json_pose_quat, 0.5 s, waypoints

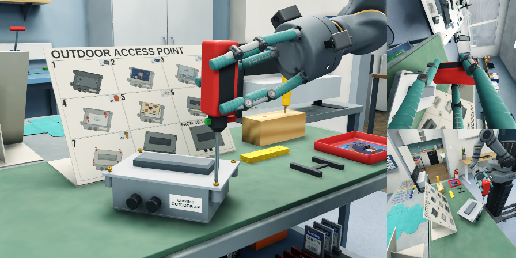R 368 317 241, 16 95 -27, -47 32 83, 59. Camera -75 696 314, 77 -59 -24, -60 -80 1
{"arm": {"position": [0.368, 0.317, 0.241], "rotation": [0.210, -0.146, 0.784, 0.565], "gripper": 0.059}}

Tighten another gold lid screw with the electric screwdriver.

{"arm": {"position": [0.371, 0.318, 0.233], "rotation": [0.205, -0.140, 0.791, 0.560], "gripper": 0.045}}
